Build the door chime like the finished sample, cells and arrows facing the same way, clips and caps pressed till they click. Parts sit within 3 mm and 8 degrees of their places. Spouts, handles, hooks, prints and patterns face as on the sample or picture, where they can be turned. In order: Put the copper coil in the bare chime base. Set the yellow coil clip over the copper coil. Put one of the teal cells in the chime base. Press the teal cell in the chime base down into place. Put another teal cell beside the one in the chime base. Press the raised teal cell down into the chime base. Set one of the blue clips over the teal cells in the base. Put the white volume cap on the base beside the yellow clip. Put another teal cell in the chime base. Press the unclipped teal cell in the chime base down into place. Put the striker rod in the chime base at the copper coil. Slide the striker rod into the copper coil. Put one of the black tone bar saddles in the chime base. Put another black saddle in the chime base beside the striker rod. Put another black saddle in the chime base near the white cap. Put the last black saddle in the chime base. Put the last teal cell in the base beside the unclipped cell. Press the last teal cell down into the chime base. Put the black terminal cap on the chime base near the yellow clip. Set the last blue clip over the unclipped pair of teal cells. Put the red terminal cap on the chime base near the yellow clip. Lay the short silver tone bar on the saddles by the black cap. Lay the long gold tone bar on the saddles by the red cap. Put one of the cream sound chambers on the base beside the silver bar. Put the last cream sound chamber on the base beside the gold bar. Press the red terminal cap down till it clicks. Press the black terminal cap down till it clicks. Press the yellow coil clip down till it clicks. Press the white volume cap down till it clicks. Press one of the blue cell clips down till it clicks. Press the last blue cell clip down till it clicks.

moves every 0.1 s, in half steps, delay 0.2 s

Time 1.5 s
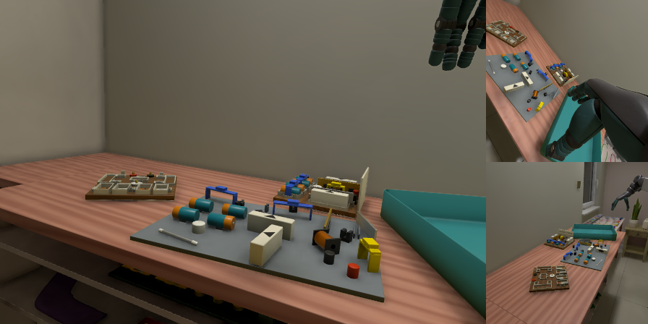C510 R559482333500600501508499600093t515490622i521603619m504605623r487605619l472602598e536435300

Ri496500500m502443471r503436474l506447497
Rm502460470r504447459l509443475
Rr503473467l507462470
Ri499500500m501494492r501492481l504485477
Rm500496493r500498494l502495489
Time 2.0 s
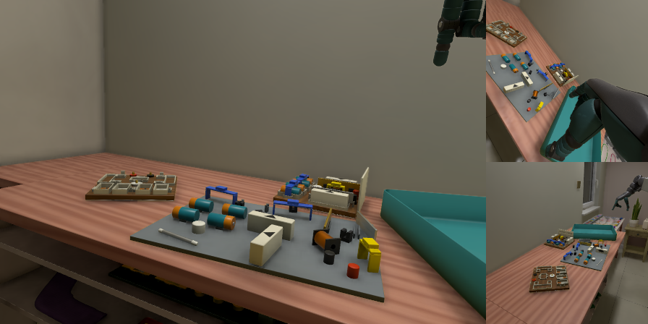C510 R559482333500600501508499600067t515490622i516603619m506541596r491535591l479541589e536435300

Rt500501500i500499500r500499495l502498494
R497504508t500505500i500496501
R494510521500498500500t500508500i500493502
R486528549500494500500t500510500i500491503
R478546579500490500500t500510500
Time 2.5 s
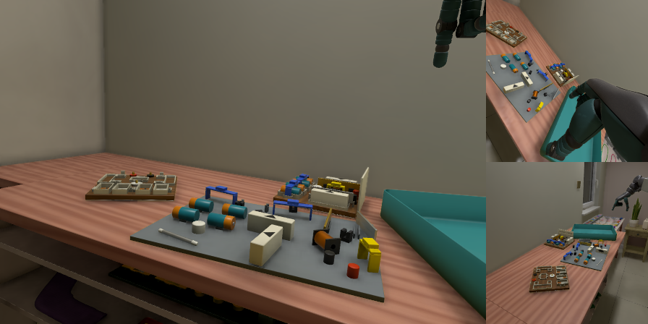C510 R559482333500600501508499600062t515492622i516602619m506537587r491531579l481532571e536436300

R471562604499488498500t500505500i500494501
R468572617499488498500t500504500i500498500
R468574617500488500500i500498500
R469576611500488500500t500503500i499497501
R477568580500490500500t500501500i500499501
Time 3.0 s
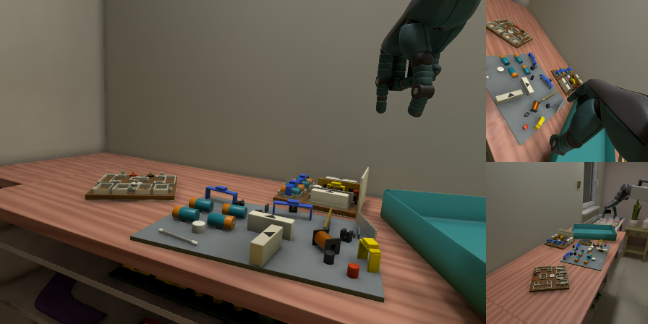C510 R554496355500600500499500600045t515503622i516591622m506536587r491531578l481532571e534447319

R485558550500494500500
R493538522t500499500i500501500
R497520508
R498506501
R498502501
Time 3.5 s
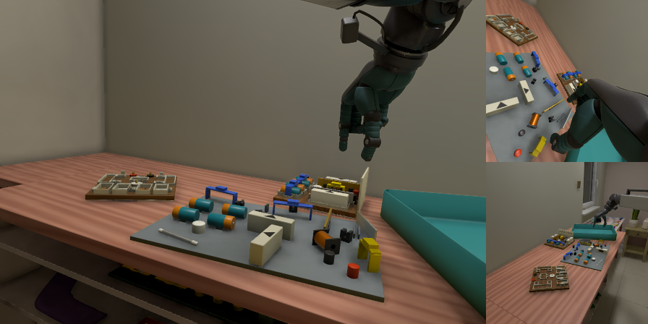C510 R548513373500600500492500600043t515505622i516590622m506536587r491531578l481532571e532461335

hold
hold
hold
hold
R500498503
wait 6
R498506504500498500500t500503500i500497501
R495514507500494500500t500506500i500493501
R491536508500486500500t500509500i500495501
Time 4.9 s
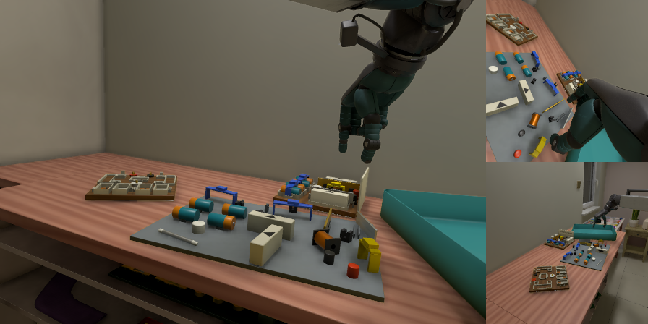C510 R548513373500600500492500600043t515505622i515590622m506536587r491531578l481532571e531462335

R488558510500480500500i500496500
R485578513500476500500t500499500
R485588513500476500500t500506499i500487500m500499498r500499498l501500498
R489582512500482500500t499495500i499497500m500500499r500500499l501500500
R492568509500488500500t499499500m500500501
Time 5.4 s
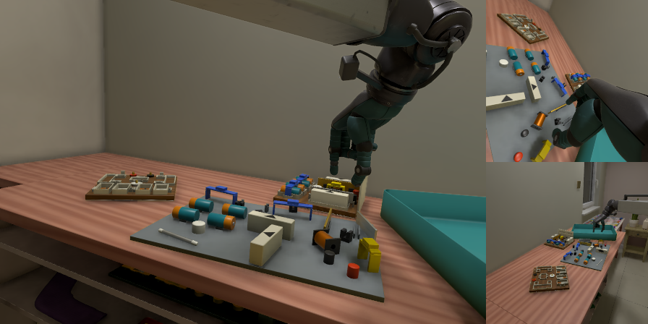C510 R546526375500600500478500598032t515513622i516583623m506536587r491531578l481532571e533473338

R495544504t500501500m500501501
R498522501
R498508501
hold
hold
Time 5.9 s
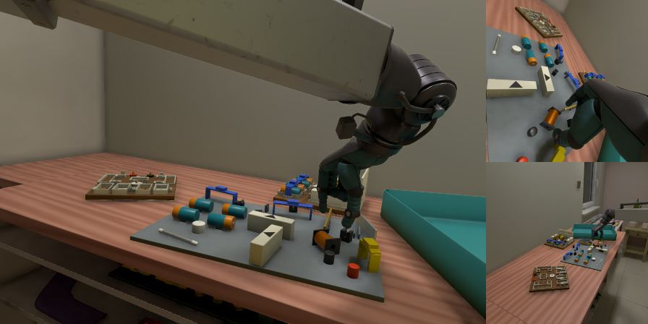C510 R544541376500600500469500595029t515514622i515580623m506537587r491531578l481532571e535487340

hold
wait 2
R497506503
R494512502
R493518504
R493522504
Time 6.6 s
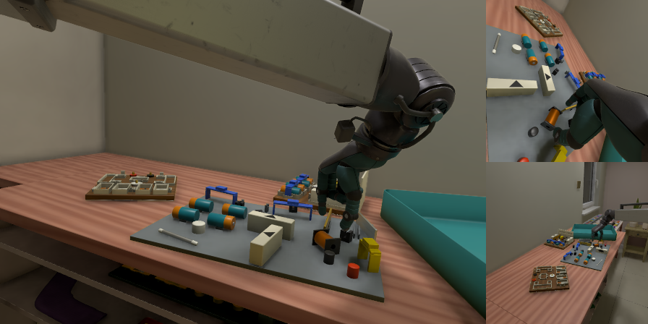C510 R544542376500600500469500595028t515515622i515580623m506537587r491531578l481532571e534487340

R493524504
R494524502
R498522501
R498516501
R498512501
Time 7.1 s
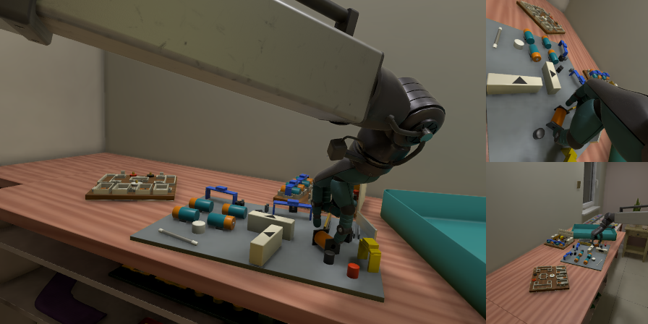C510 R543549377500600500469500595028t515515622i515580623m506537587r491531578l481532571e533492341

R498510501
R500506503
hold
hold
hold
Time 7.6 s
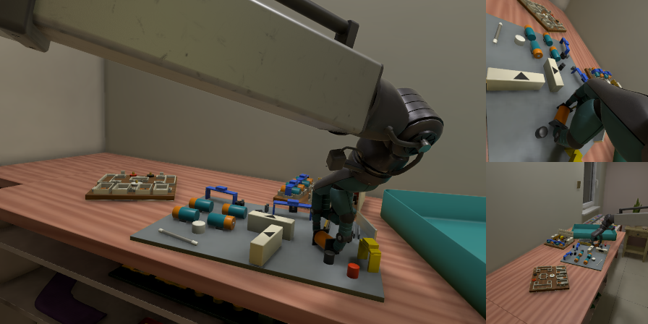C510 R543551377500600500469500595028t515515622i515580623m506537587r491531578l481532571e533495341

Rt500503500i500496500
Rt500507500i500492500
Rt500510500i500489500
R498500501t500508500i500496500
Rt500497500
Rt500502499i501493499m500499498r500499498l501500499
Rt501507497i502487498m500498496r500499496l502499496
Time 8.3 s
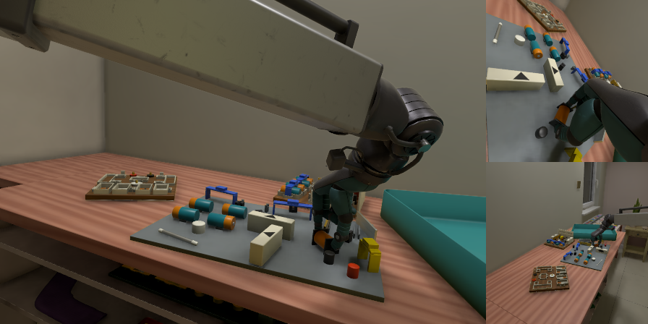C510 R543551377500600500469500595019t515521622i515574623m506537587r491531578l481532571e533495341

Rt501511497i501487498m500498496
R498496501t501514497i501488498m500498496r500499496l502500496
R498488501m500498496r500499496l502500496
R497474503m500499496r500499496l501500496
R494456505499502498500m500499496r500499496l501499496
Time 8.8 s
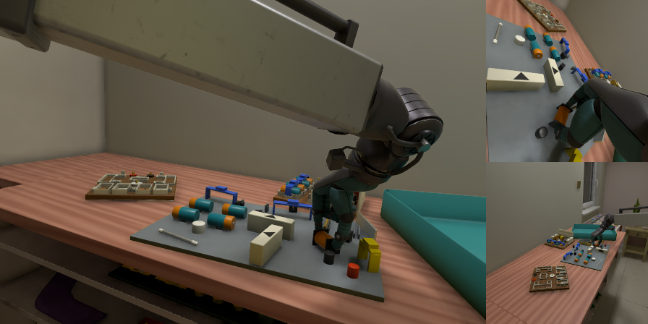C510 R543551377500600500469500595018t515520621i515571623m506535583r491530575l482531566e533495341

R479450518499508498500m500499496r500499496l501500496
R457456536500518500500m500499496r500499496l501500496
R436472555500528500500m500499496r500499496
R418486570500538500500m500499496r500500496l500500498
R404496579500544500500m500499496r500500496
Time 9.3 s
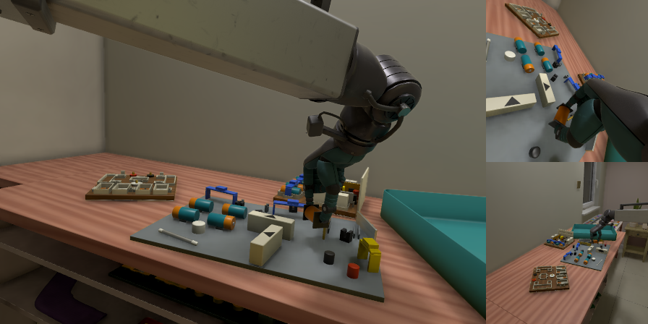C510 R536540382500600500478500598017t515520622i515571623m506533576r492528568l483531559e527486343

R401500582502544499500
R400500583502544499500m500500497r500500497
R401500582500544500500
R403500580500544500500
R403500580502544499500
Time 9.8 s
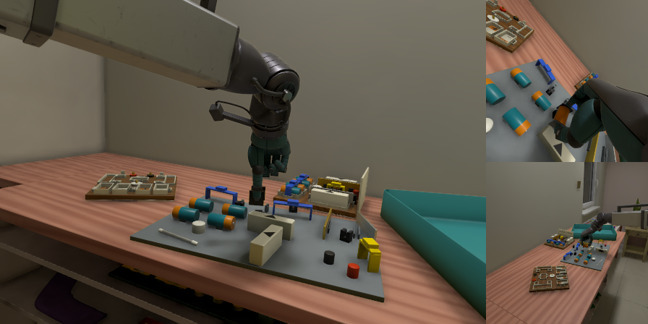C510 R513540400500600500514500599016t515520622i515571623m507532571r492528565l483531557e494484357

R403500580502546499500
R403500580500546500500
R404500582500546500500
R404500582502546499500
R404500582502544499500
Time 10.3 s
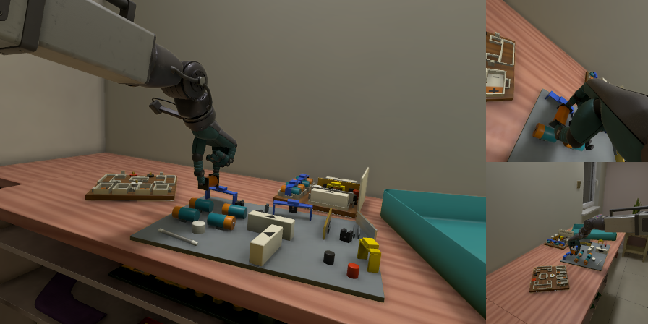C510 R484540424500600499557501582016t515520622i515571623m507532570r492528565l483531556e462484377

R404498582503544500500
R404498582503546500500
R404500579500546500500
R406500578500544500500
R407500579500544500500
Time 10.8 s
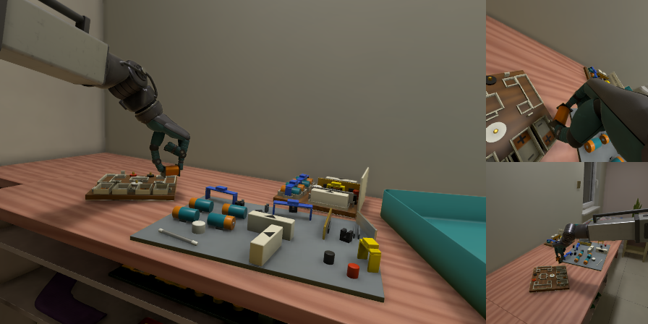C510 R458540446500600500585500552016t515520622i515571623m507532570r492528565l483531556e432485402

R416508572501538502500
R436524555501530502500
R459530535500520500500
R482526516
R495518504501502502500
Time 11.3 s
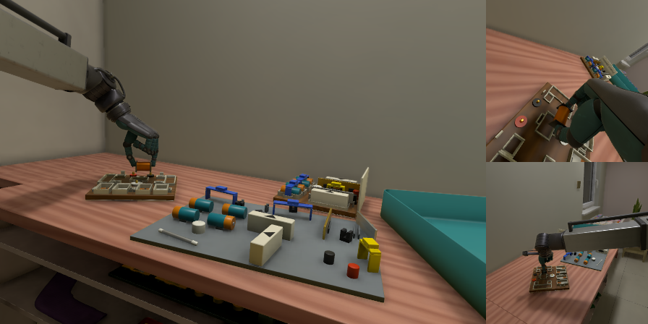C510 R436543463501600500598499520016t515520622i515571623m507532570r492528565l483531556e408487428

hold
hold
R501498502498500501500
hold
R502500499500500500500
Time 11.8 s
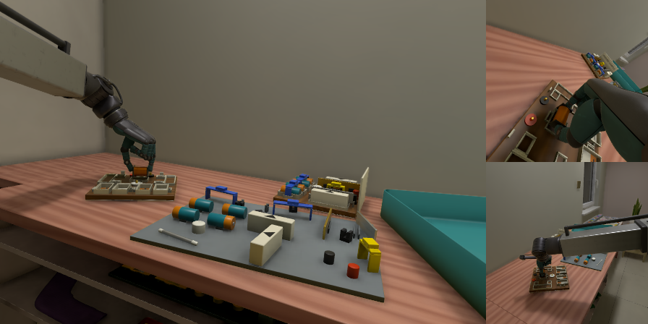C510 R434546465500600500598500518016t515520622i515571623m507532570r492528565l483531556e406491431

R502500499
hold
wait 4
R503500500
hold
hold
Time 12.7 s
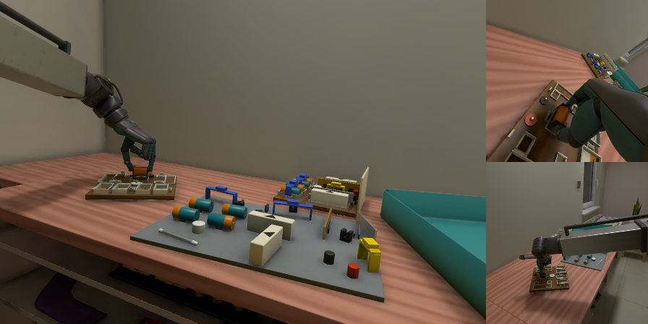C510 R434546465500600500598500518016t515520622i515571623m507532570r492528565l483531556e406491432

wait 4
R498498494
R495500491
R495502494
R499502498
R500504500
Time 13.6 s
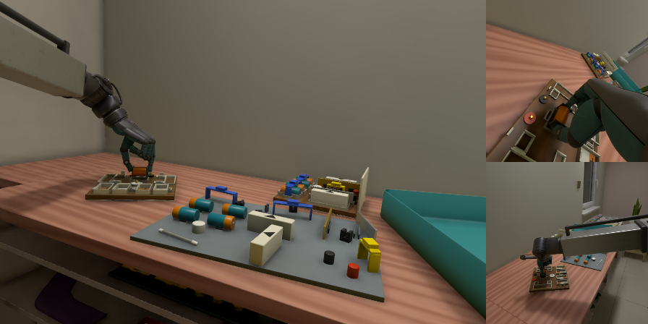C510 R434546463500600500598500518016t515520622i515571623m507532570r492528565l483531556e406491431

R503506500
R501508502
R501510502
R500510500t502513497r500501498
R502508499
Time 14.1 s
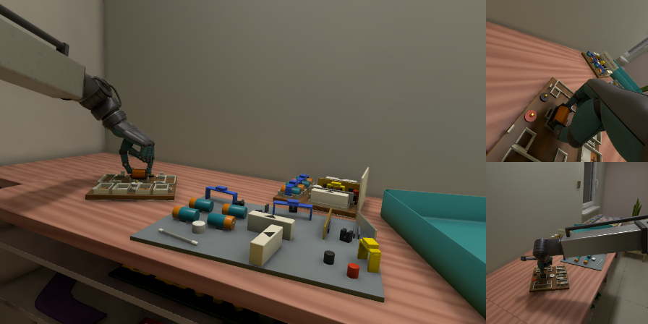C510 R434548463500600500598500518016t515520622i515571623m507532570r492528565l483531556e406492430

hold
R501502502
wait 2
Rt501510498i501491499
R500500500500502500500t500503500i500497500r500500499
Rt500499500i500500499r500500501l501500500
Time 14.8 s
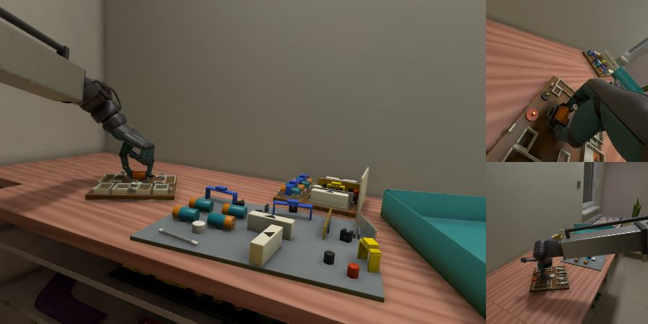C510 R434550463500600500598500518016t516520621i515571623m507532570r492529564l483531556e406494431

R500500500500500500500i500500499r499500500l500500499
Rt500499500i500501500r500500499l499500500
Rt500499500r500500499l500500501
Rt500497500i500502501l500500501
Rt500494500i500506500m500500504r500500503l500500502
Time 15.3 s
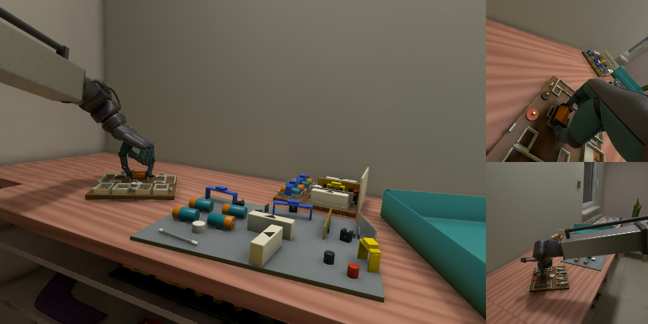C510 R434550463500600500599500517019t516519622i515574622m507532570r492529564l482531556e405494431

R500492500i500507500m500501506l500500508
R502484499m500503512r499501509
R509472495500496500500i500503500m500503512l500501506
R520466486500494500500m500500507
R542476466500488500500m500501504r500501503l500501502
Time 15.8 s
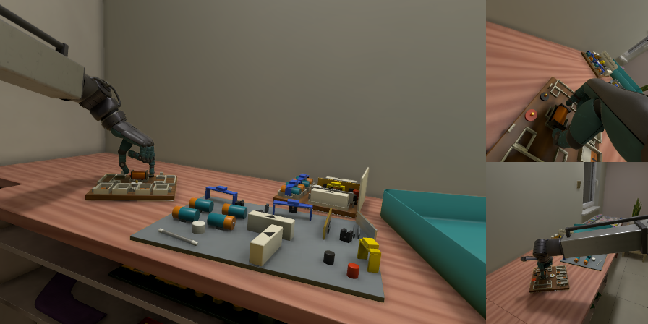C510 R434548463500600500599500517029t516513622i515581623m507533577r492529569l482530562e405492430

R565490447500480500500m500501502r500501503l500501502
R583498434500474500500r500501504l500501505
R594500425500470500500m499501502l500501505
R597500422500468500500r500501501
R597500422500468500500m500501501
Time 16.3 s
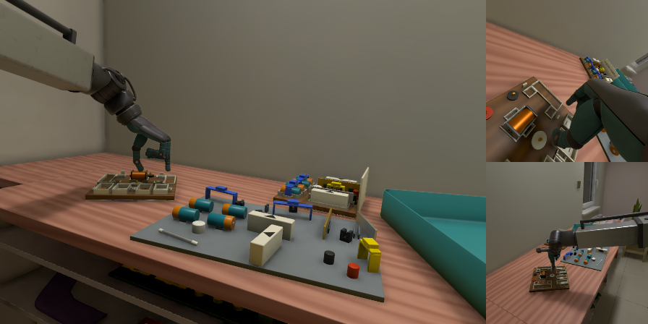C510 R450543450500600500594500535031t516513622i515582623m507535585r491531577l482532568e418488416

R597500422500470500500
R596500421498470501500
R596500421498468501500
R597502422500468500500
R597502422499468498500
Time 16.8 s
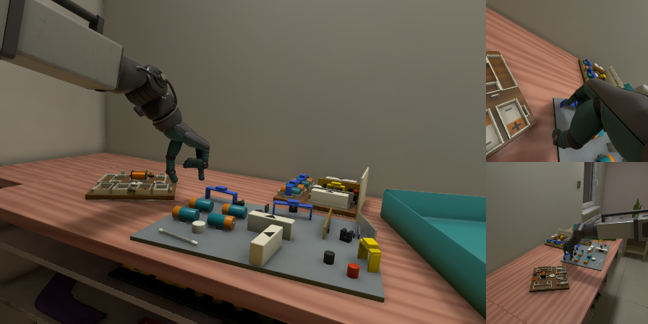C510 R476543429499600500580501560031t516513622i515582623m506536587r491532578l482533570e443487390

R595500424499468498500
R595500424500468500500
R595500424500468500500
R595500424499468498500
R597500422499468498500
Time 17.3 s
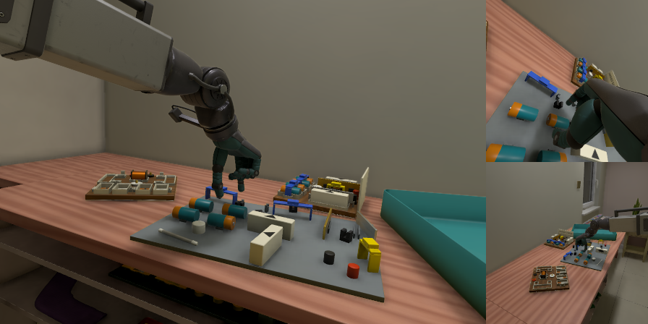C510 R502543408499600500559500581031t516513622i515582623m506536587r491532578l482533570e471487367

R595500424500468500500
R594500425500468500500
R597500422499468498500
R597500422499468498500
R594500425497468500500
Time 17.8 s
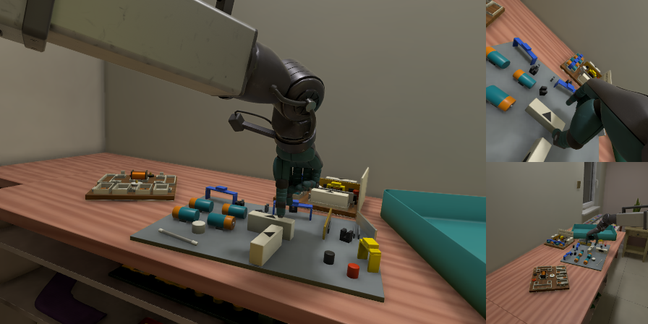C510 R529543387500600501532500595031t516513622i515582623m506536587r491532578l482533570e500487348

R594498425498470501500
R583498434500474500500
R567500446499478498500
R544500465499484498500
R523500483
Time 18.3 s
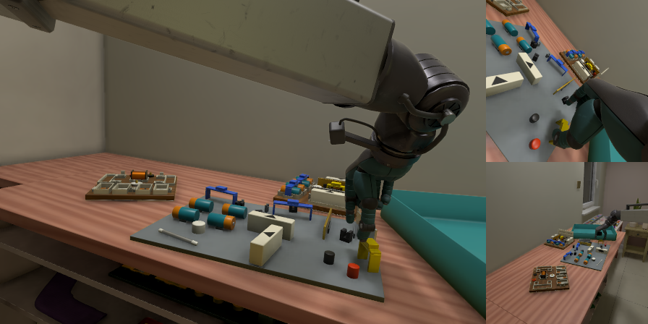C510 R551542369500600501507499600031t516513622i515582623m506536587r491532578l482533570e531487331

R506500495498498501500
hold
hold
hold
hold
hold
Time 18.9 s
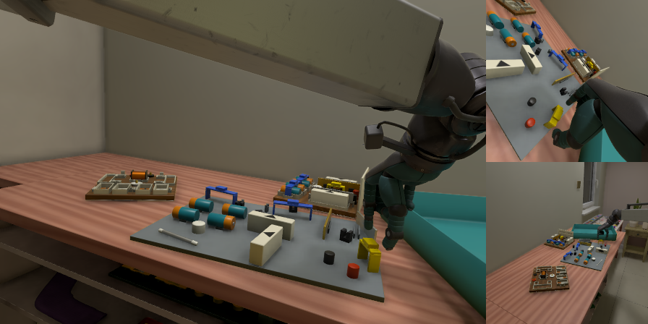C510 R558543363500600500500500600031t516513622i515582623m506536587r491532578l482533570e539488327

R498498504
R497498505
hold
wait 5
R497508505
R494516508
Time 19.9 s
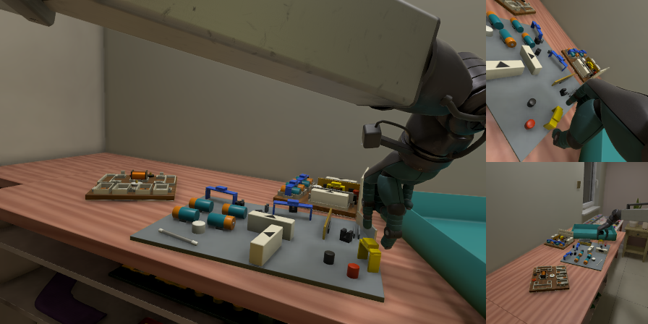C510 R557542364500600500500500600031t516513622i515582623m506536587r491532578l482533570e538487327

R494522508
R494526505
R495524504
R498516504
R500512503500500497500
